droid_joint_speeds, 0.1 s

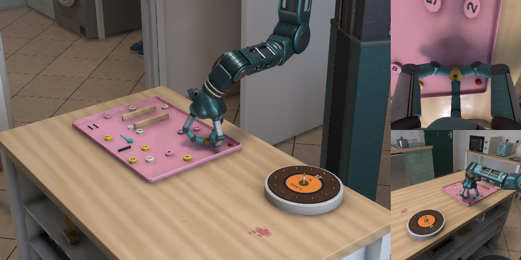R joints -38 -1 96 -31 -70 -127, 379 169 11, 0 0 -100, -98 18 0, 22, tips 0 -20 135, 17 10 135, -17 10 136. Torso joints 761. Base. Camera 684 1746 860, -15 -88 -45, -98 18 -2

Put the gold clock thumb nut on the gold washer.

[-0.22, -0.03, 0.66, 0.25, -0.39, -0.64, 0.95, 0.000, 0.000, 0.000, 0.000, 0.000, 0.000, 0.000, 0.000, 0.000, 0.000, 0.000, 0.000, 0.00]
